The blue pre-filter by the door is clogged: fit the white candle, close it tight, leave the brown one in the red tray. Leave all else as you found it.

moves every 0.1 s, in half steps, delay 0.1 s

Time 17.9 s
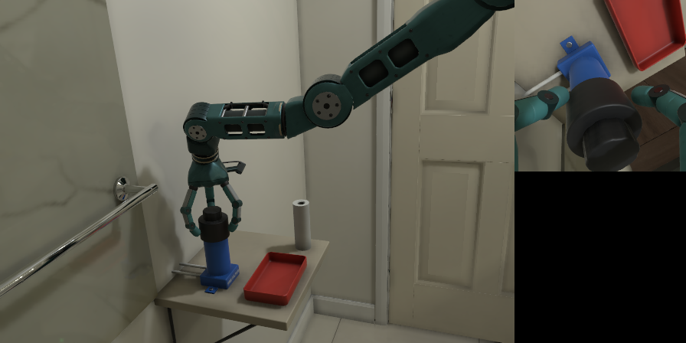C519 R468622492501596474504474404072t500456652i538522652m462522652e532552476

R504500500500614500500
R504500498499614498500t500499500
R503500497499614498500
R503498497500614500500m499501500
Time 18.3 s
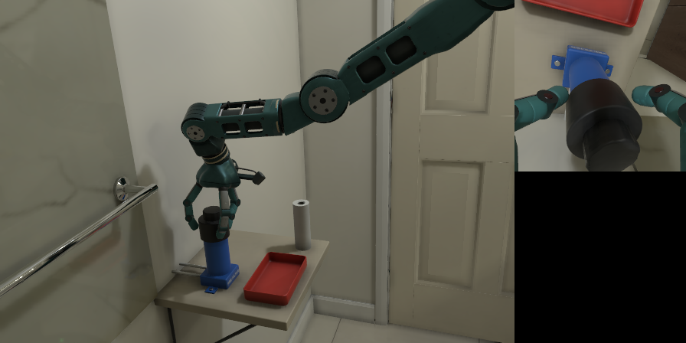C519 R468622492482596481433474431072t500455652i539522652m462522652e530550476

R503498497500616500500
R501500497500616500500
R498500496499614498500
R500500496499614498500
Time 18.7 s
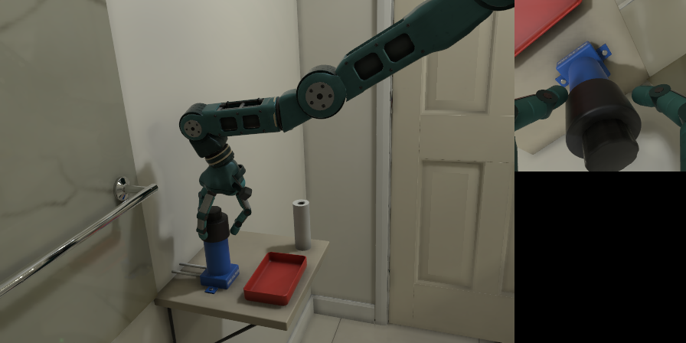C519 R468622492474596501404474502073t500455652i539522652m461523652e529548477

R499498498500614500500
R499500498500614500500
R497500499499614503500
R497500499498614501500
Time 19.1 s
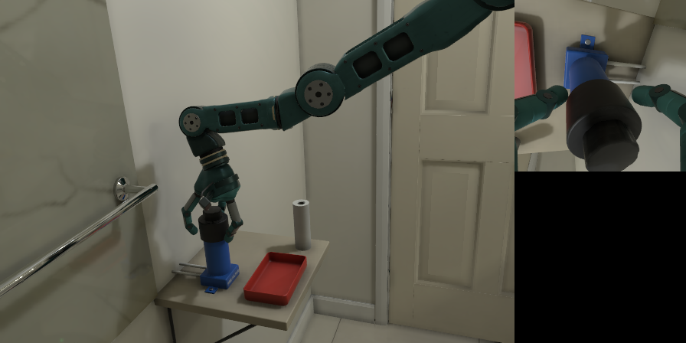C519 R468622491483597520435474572073t500455652i539522652m461523652e529547477

R497500499500610500500
R496498500500596500500
R497500499500576500500
R498500501498544501500
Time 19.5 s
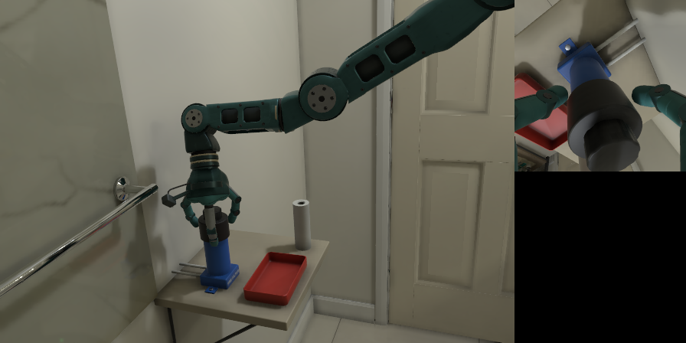C519 R468622491500597526500474597073t500455652i539522652m461523652e530549477

hold
hold
hold
Rt500505500i496498500m504498500
R500500500502498499500
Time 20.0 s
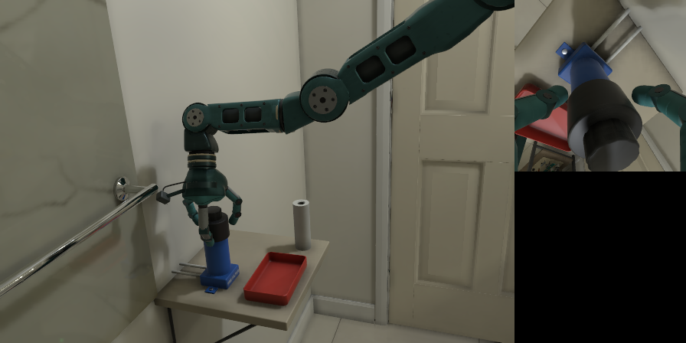C519 R468622491503597525512475596073t500455652i539522652m461523652e531550478

Rt500505500i496498500m504498500
R502500499500492500500t500505500i496498500m504498500
R503500501500464500500t500505499i493496499m506496499
R503500501500432500500t500518495i478487492m522487493
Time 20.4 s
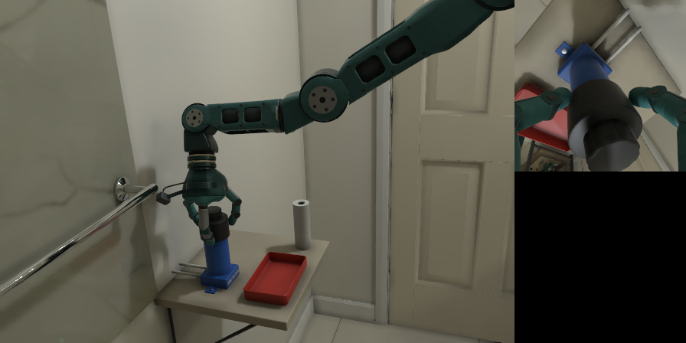C519 R468622491503597526510474596065t500460653i535520652m464521652e531550478

R505500502500404500500t500529489i464480482m535480483
R505500502500388500500t500532487i462478479m539478480
R504498505502380499500t500529488i464479481m536479481
R502498505502380499500t500527489i465480482m535480483
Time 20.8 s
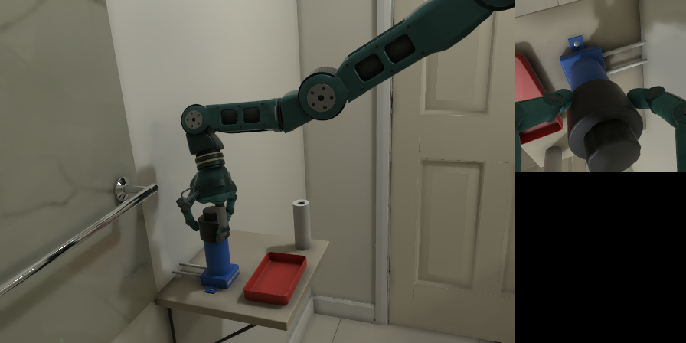C519 R468622491487597522452474584061t500462652i533519652m466520652e530548478

R502498505502380499500t500526491i467481484m533481485
R501498506502380499500
R499498507500378500500
R498498505500378500500
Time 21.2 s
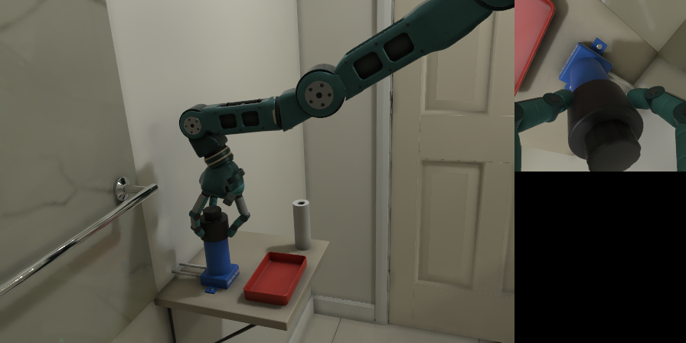C519 R469622492475597505405474519061t500462652i534519652m466520652e529547477

R496498506501380502500
R495498504503380501500t500525491i468482485m532482486
R495498504503380501500
R493498503501380502500
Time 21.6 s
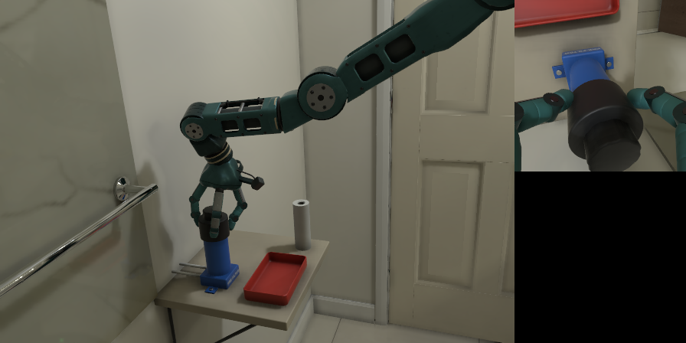C519 R469622492480597484424474441061t500462652i534519652m466520652e530549476

R492498501500380500500
R494498501500380500500
R493498499501380502500m532482486
R495498498501380502500
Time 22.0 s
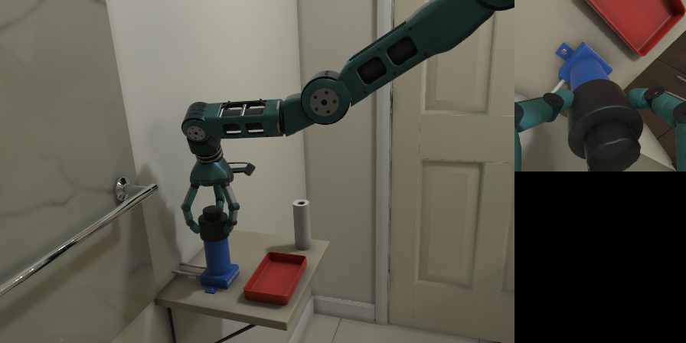C519 R468622493499597474495474403061t500462652i533519652m466520652e531551476

R494498496500380500500
R496498495500382500500
R496498495500398500500
R498498496500422500500
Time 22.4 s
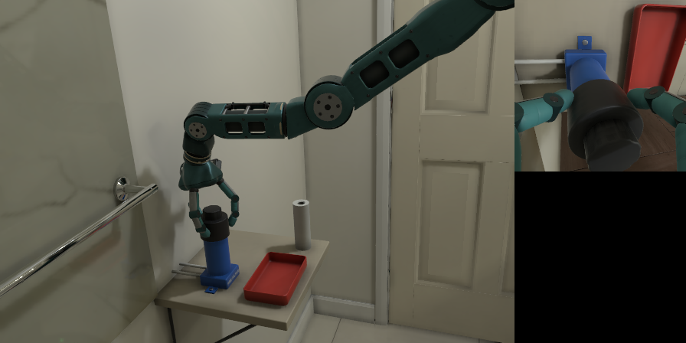C519 R468621493519597482570474433061t500462652i534519652m466520652e533553476

R499498498500454500500
hold
hold
hold
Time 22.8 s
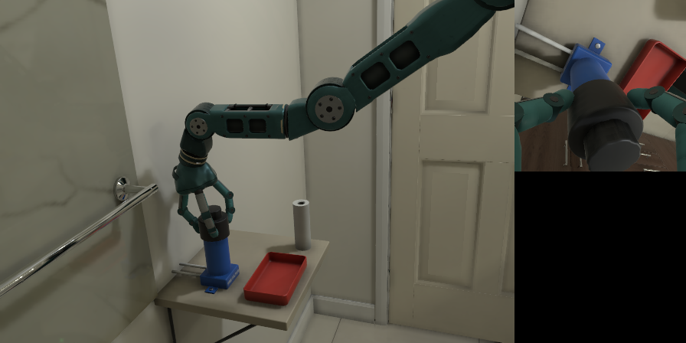C519 R467621492524597491590475463061t500462652i534519652m466520652e533554476

Rt500512497i483491495m517491495
R500498500500502500500t500501500i500500501m501500500
R500498500500504500500t500499500i501500500m499500500
R500498500500506500500t500499500i501501500m499501500
R500500500500514500500t500498500i501501500m499501500
